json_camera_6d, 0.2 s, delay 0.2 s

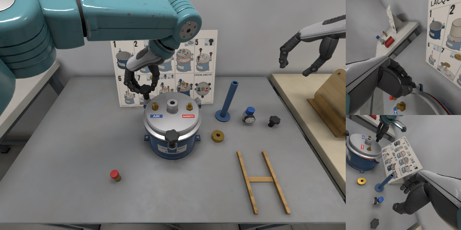R 339 -133 435, 0 64 77, -71 -54 45, 42, tips 15 18 125, 21 75 125, 4 75 125. L -86 -86 488, 0 64 77, 100 0 0, 28, tips 15 -25 124, 21 -68 125, 4 -68 125. Base. Head 0 50. Camera 1281, 0 -64 -77
{"right": {"position": [0.339, -0.133, 0.435], "rotation": [-0.703, 0.548, -0.453, -0.711, -0.539, 0.452], "gripper": 0.042, "thumb": [0.015, 0.018, 0.125], "index": [0.021, 0.075, 0.125], "middle": [0.004, 0.075, 0.125]}, "left": {"position": [-0.086, -0.086, 0.488], "rotation": [0.002, -0.766, 0.643, 1.000, 0.000, -0.003], "gripper": 0.028, "thumb": [0.015, -0.025, 0.124], "index": [0.021, -0.068, 0.125], "middle": [0.004, -0.068, 0.125]}, "base": [0.000, 0.000, 0.000], "head": [-0.002, 0.872]}

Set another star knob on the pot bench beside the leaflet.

{"right": {"position": [0.339, -0.133, 0.434], "rotation": [-0.703, 0.548, -0.453, -0.711, -0.539, 0.452], "gripper": 0.043, "thumb": [0.015, 0.018, 0.125], "index": [0.021, 0.075, 0.125], "middle": [0.004, 0.075, 0.125]}, "left": {"position": [-0.087, -0.095, 0.478], "rotation": [0.003, -0.766, 0.643, 1.000, 0.001, -0.003], "gripper": 0.014, "thumb": [0.016, -0.042, 0.119], "index": [0.021, -0.058, 0.122], "middle": [0.005, -0.062, 0.123]}, "base": [0.000, 0.000, 0.000], "head": [-0.002, 0.874]}
